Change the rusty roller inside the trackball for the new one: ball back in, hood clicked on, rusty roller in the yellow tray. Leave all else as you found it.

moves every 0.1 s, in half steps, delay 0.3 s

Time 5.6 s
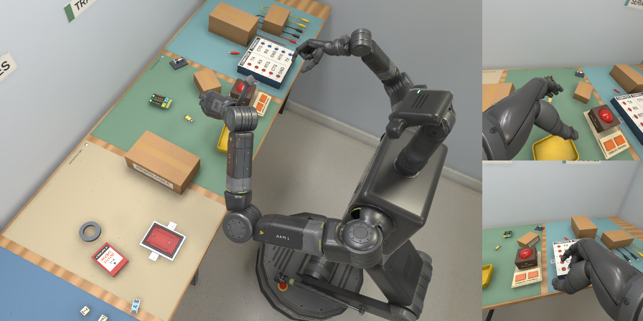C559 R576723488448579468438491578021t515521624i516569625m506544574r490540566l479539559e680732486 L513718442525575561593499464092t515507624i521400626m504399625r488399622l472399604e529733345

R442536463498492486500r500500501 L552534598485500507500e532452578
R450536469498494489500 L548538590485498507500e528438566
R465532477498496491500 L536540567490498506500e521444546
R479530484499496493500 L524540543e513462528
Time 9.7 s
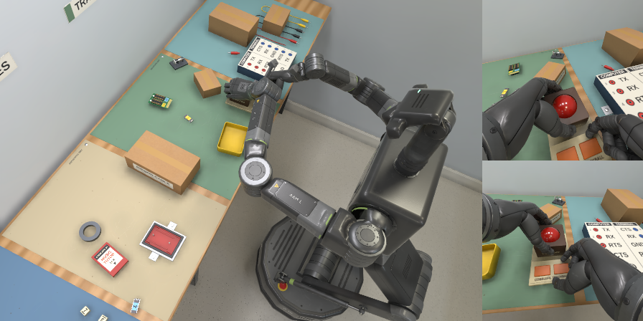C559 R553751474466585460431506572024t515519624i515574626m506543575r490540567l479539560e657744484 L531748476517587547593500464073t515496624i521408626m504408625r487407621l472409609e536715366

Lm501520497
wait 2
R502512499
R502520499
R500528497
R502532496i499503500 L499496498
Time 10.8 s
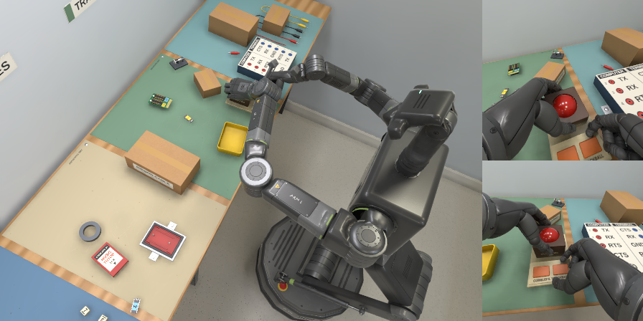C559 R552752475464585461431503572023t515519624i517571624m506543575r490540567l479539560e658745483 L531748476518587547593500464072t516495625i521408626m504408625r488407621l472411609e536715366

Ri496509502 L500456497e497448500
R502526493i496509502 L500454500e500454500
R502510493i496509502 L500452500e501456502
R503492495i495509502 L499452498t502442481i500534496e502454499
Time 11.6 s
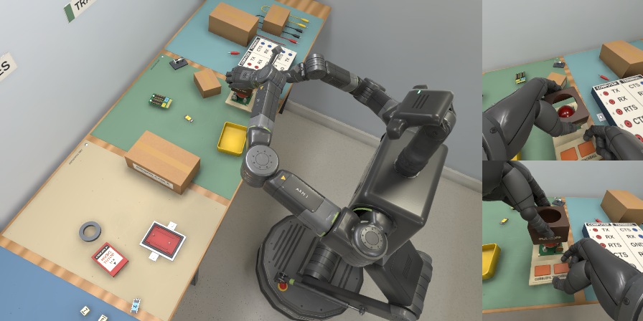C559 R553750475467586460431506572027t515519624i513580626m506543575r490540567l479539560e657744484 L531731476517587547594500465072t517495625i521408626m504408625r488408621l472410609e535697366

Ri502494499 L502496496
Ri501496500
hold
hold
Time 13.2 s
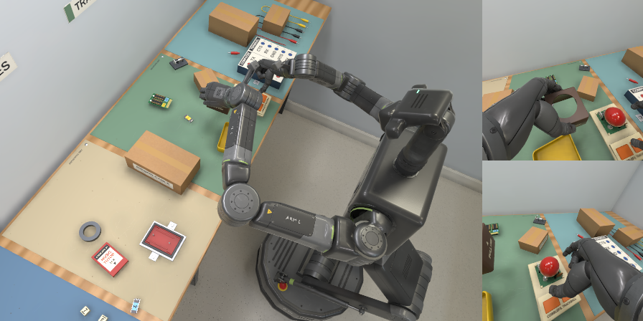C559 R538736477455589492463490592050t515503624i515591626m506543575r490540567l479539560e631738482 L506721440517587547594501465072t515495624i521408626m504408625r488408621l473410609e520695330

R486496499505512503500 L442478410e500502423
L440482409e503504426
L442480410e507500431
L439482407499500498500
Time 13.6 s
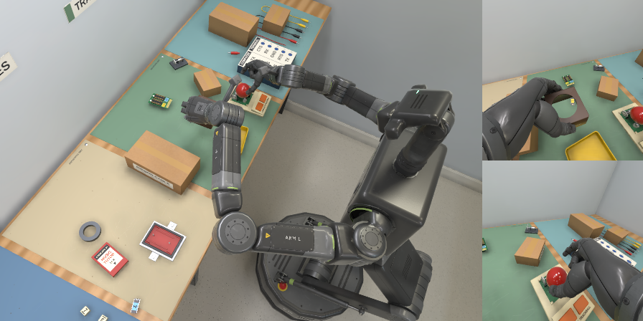C559 R531736477451587504478483596050t515503624i515591626m506543575r490540567l479539560e623739478 L493718421517587547594500465072t515495624i521408626m504408625r488408621l473410609e519696313

L440478409
L440482409
L442480410
R502498499 L443482415
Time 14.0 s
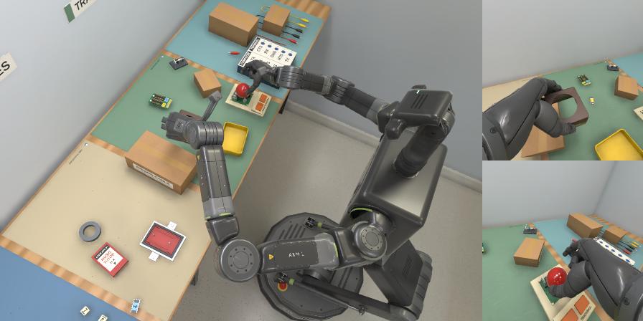C559 R531736477451587505478482596050t515503624i515591626m506543575r490540567l479539560e623739478 L480714403518587547593500464072t515495624i521408626m504408625r488408621l473410609e520696299

L453484430
L466488445
L482492470e505494488
hold
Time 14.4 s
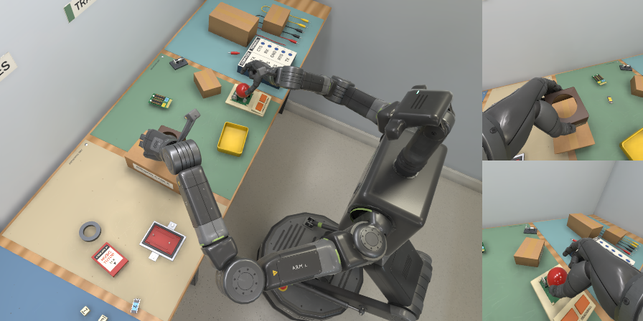C559 R531736477451587505478482596050t515503624i515591626m506543575r490540567l479539560e623739478 L469711385518586547593499464072t515495624i521408626m504408625r488408621l473410609e522697291

hold
hold
hold
hold
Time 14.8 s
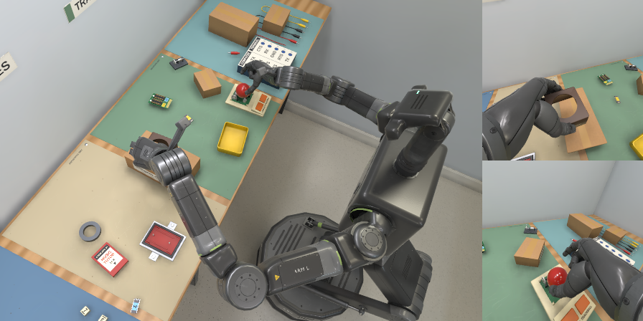C559 R531736477451587505478482596050t515503624i515591626m506543575r490540567l479539560e623739478 L466710381518587547593500464072t515495624i521408626m504408625r488408621l473410609e523697289

R503500503 L505496503
hold
L505496503t504442481l501500500
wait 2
R504516499500500503500
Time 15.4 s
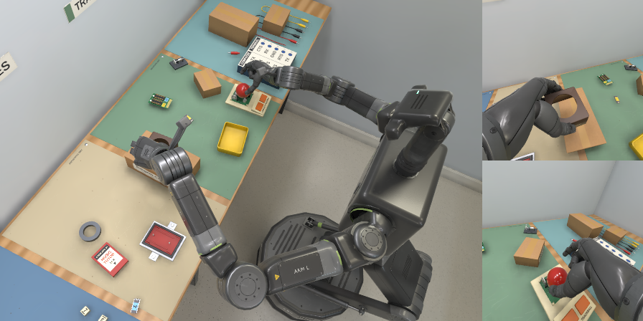C559 R531736477451587505478482596050t515503624i515591626m506543575r490540567l479539560e623739478 L466710382518587547593500464072t515495624i521408626m504408625r488408621l473410609e523697289

R506534498
R506544500
R503540500
R503532500
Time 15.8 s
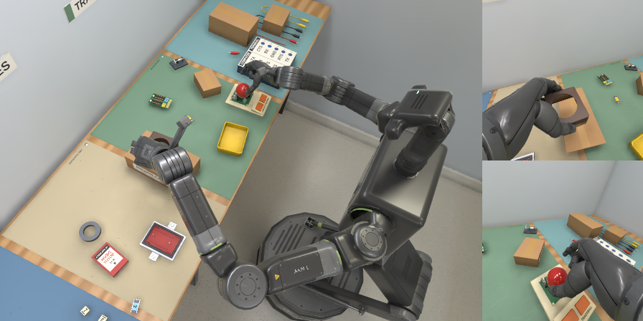C559 R531738477451587505478482596050t515503624i515591626m506543575r490540567l479539560e625741478 L466710382518587547593500464072t515495624i521408626m504408625r488408621l473410609e523696289

R503524500
R503510500
hold
R502500499
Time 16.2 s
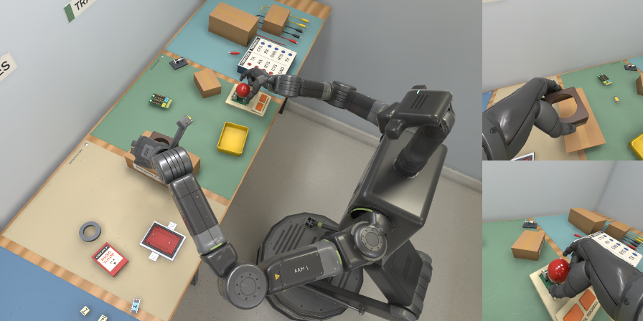C559 R532746477450587505478482596050t515503624i515591626m506543575r490540567l479539560e628744477 L466710382518587547593500464072t515495624i521408626m504408625r488408621l473410609e523696290

Rt500506500i500496500
hold
Rt500506500i500496500
Rt500505500i500496500
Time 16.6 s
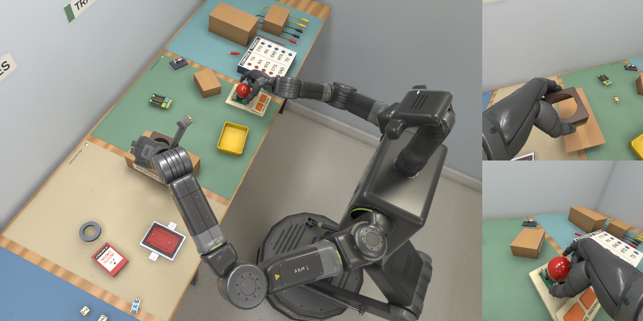C559 R532747477450587505478482596049t515503624i515591626m506544574r490540567l479539560e628745477 L466710382518587547593500464072t515495624i521408626m504408625r488408621l473410609e523696290

Rt500505500i500496500
Rt500504500i500496500
Rt500503500i500496500
Rt500499500i500496500
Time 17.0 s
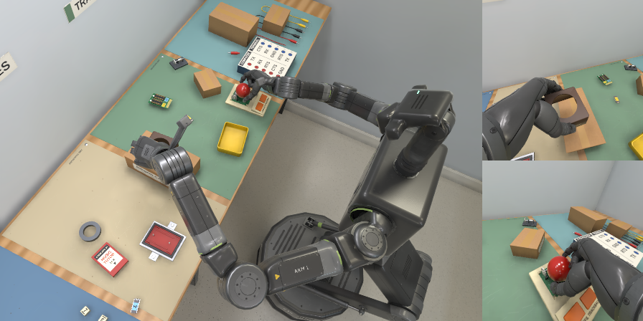C559 R532747477450587505478482596039t515510624i515585626m506544574r490540567l479539560e628745477 L466710382518587547593500464072t515495624i521408626m504408625r488408621l473410609e523697290

Ri500500499
Rt501507500i501493500m500500499r500500499l500500499
Rt501516498i502485498m500500497r500500497l500500497
Rt501522497i502478497m500500497
Rm500500497r500500497l501500497
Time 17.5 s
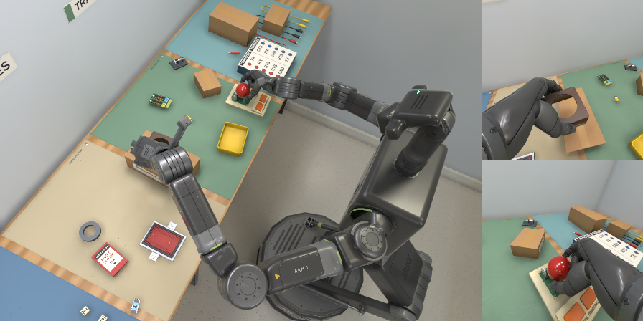C559 R532747477450587505478482596037t515511624i515582625m506543574r490540567l479539560e628745477 L466710382518587547593500464072t515495624i521408626m504408625r488408621l473410609e523697290

Rt502523496i502477496m500500497r500500497l501501497
Rm500500497r500500497
Rm500500497r500500497l500500498
Rm500500497r500500497l500500498
R503494500
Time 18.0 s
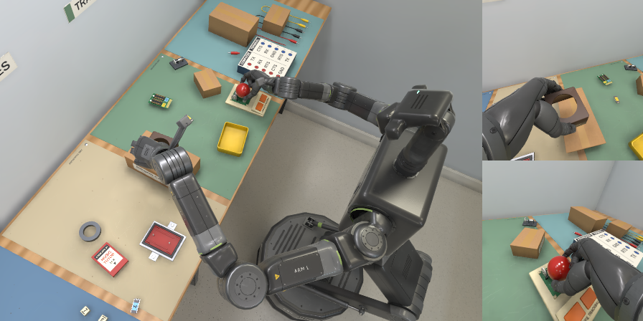C559 R532747477450587505478482596033t515514624i515580625m506544568r490540561l479540555e628745477 L466710382518587547593500464072t515495624i521408626m504408625r488408621l473410609e523697290

R503480500m500500497r500501497l500501498e495486507 Lt505442482l500499500
R501460502
R501438502
R503424500m500501498r500501499l500501499 L503496500
R504416499
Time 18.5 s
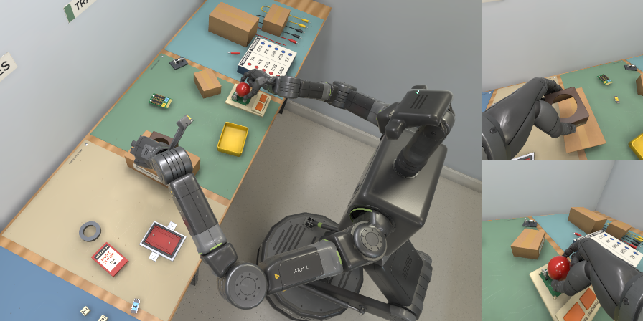C559 R532744477450587505478482596033t515514624i515580625m506544565r490541558l479540552e627743478 L466710382518587547593499464072t516495624i521408626m504408625r488408621l472410609e523697290

R503414500
R502426499r499501499l500501499e474458507
R503444500
R503468500
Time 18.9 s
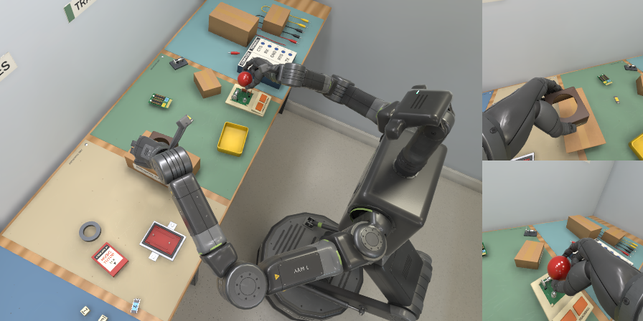C559 R532728477450587505478482596033t515514624i515580625m506545563r490541557l478541551e621735478 L466710382518587547593500464072t517495624i521408626m504408625r488408621l472410609e523696290

hold
hold
hold
Lt502442482l501499499 B502500503
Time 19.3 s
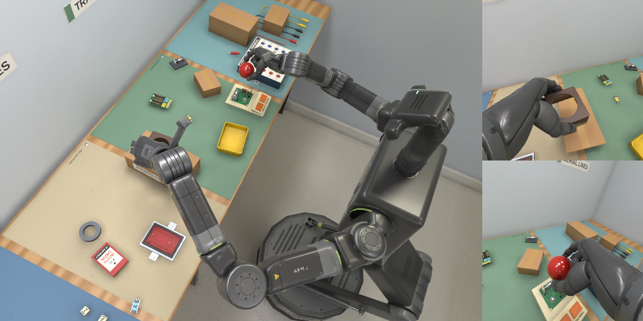C559 R531721477450587505478482596033t515514624i515580625m506545563r490542556l478542551e618731479 L466710382518587547593500464072t517495624i521408626m504408625r488408621l472410609e523697290

B507501513
B514503527
B521505542
B527507553
R499498498 B532508562
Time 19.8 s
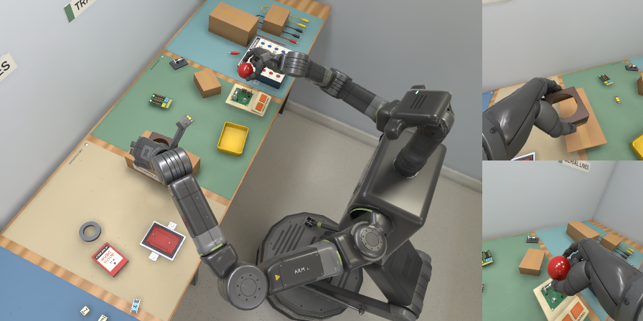C559 R528721475450586503476482595033t515514624i515580625m506545563r490542556l478542551e611731479 L465710379517587547594500467072t516495624i521408626m504408625r488408621l473411609e523697286

B536509569
B537510573
B537510573
B536510572
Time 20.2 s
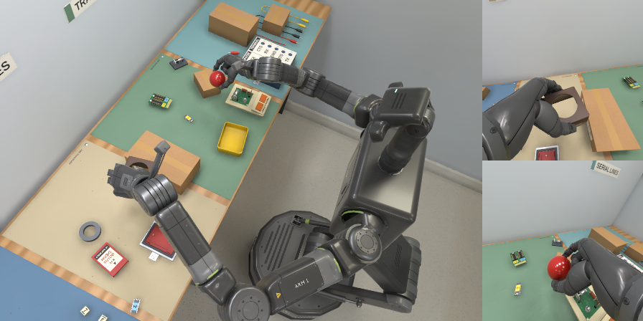C559 R497721458450587495460482590033t515514624i515580625m506545563r490542556l478542551e576731476 L451710353509587549599499483072t516495624i521408626m504408625r488408621l473411609e524697270

B533508566
B530507559
B524506548
B519505536
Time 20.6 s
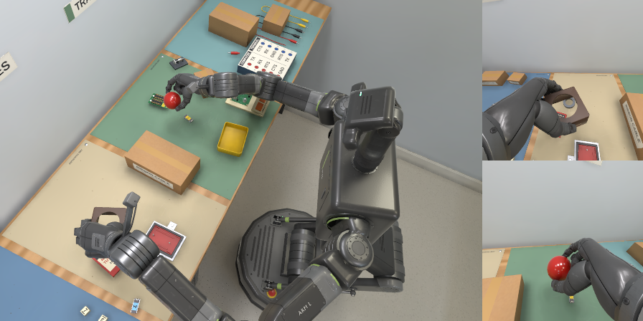C559 R463721429453587484442482579033t515514624i515580625m506545563r490542556l478542551e537731464 L441711316498587550600499505072t516495624i521408626m504408625r488408621l473411609e531697252

B511503522
B504501509
hold
hold
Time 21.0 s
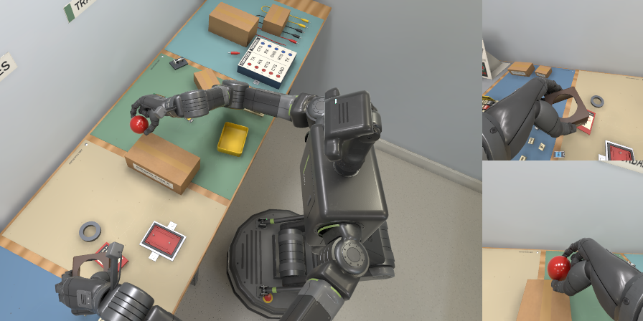C559 R445721407455587478432482571033t515514624i515580625m506545563r490542556l478542551e518731454 L438711292491586549598499518072t516495624i521408626m504408625r488408621l473411609e535697242

hold
hold
Lt501442482m500520498r500510501l500497499
hold
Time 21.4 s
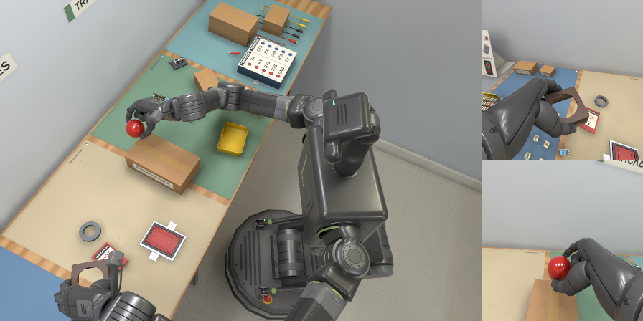C559 R445721407455587478431482570033t515514624i515580625m506545563r490542556l478542551e518731454 L439710292491587549598500519072t516495624i521408626m504408625r488408621l473411609e536696242

hold
hold
Rt503523496r500501500 Lr501509500
hold
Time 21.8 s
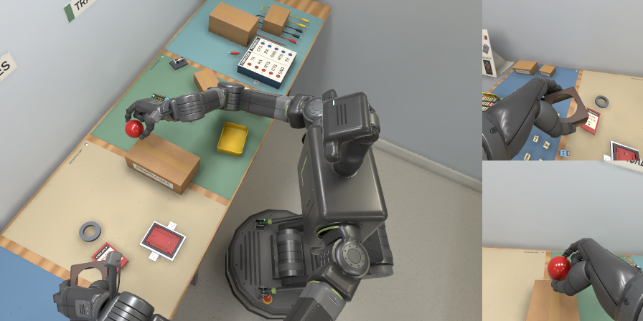C559 R444721406455587478431482570033t515514624i515580625m506545563r490542556l478542551e517731454 L439711291491587549598499519072t515495624i521408626m504408625r487407622l473410609e535697242

R502482499
R500460497
R490456477500496500500
R476476447502490499500
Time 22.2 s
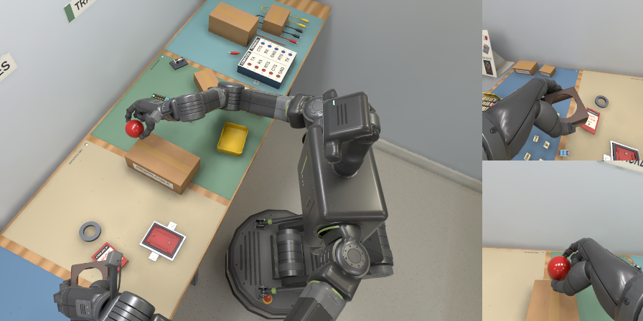C559 R445721406455587478431482570034t516514624i515580625m506545563r490543556l478542551e517730453 L439710291491587549598500519072t514495624i521408626m504408625r488407622l472410609e535697242

R463492423502486499500
R460496413500484500500
R460496410500482500500e475480440 Lt504442481
R459496409500482500500e478476437
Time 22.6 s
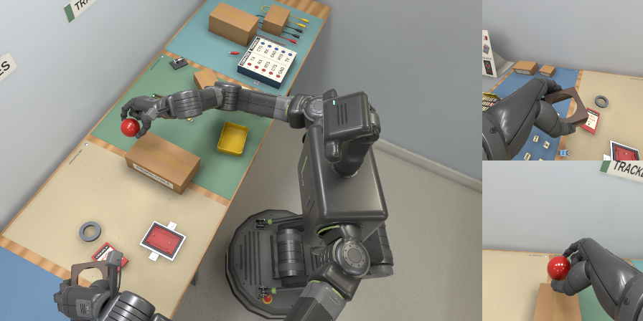C559 R441715399457587476428483567034t516514624i515580625m506545563r490543556l478542551e512726445 L439710291491587549598500519072t514495624i521408626m504408625r488407622l472409609e535697242

R456496406498482501500e480478430
R453500403498482501500e483480425
R455510407498484501500e487484430
R458518412498484501500e492486433
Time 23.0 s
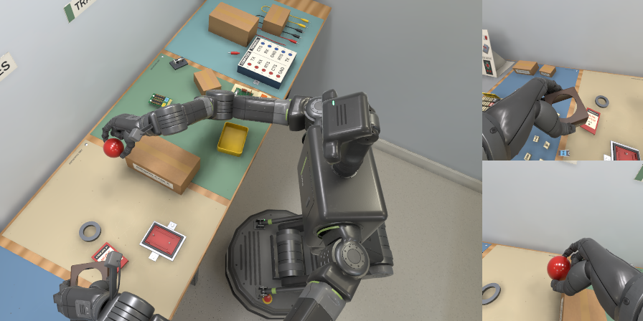C559 R432715380461588472420483558034t516514624i515580625m506545563r490543556l478542551e507721431 L439710291491587549598500519072t515495624i521408626m504408625r488407622l472409609e535696242

R462532419498484501500
R467546428500486503500
R473562444500490503500
R480572459498492501500
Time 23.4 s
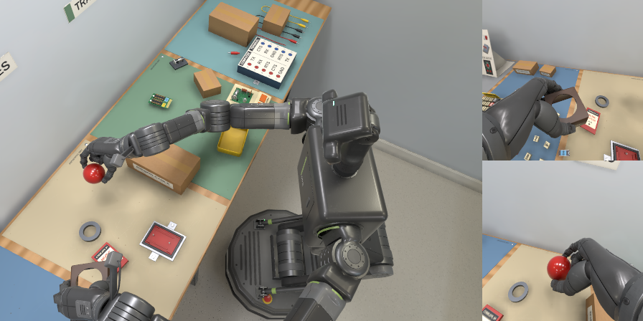C559 R422718360465588467414483548034t516514624i515580625m506545563r490543556l478542551e505718417 L439710291491587549598500519072t515495624i521408626m504408625r488407622l472409609e535696242

R489572478
R497566490498498501500 Lt505442481r500509500
R500544497
hold
